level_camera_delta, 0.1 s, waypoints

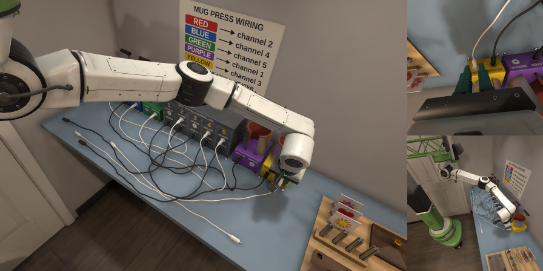R 322 640 475, 19 94 29, -85 1 53, 19. Base. Camera 736, 5 69 72, 100 -8 0

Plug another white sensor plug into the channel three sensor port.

R463474499500492501500 B500501500
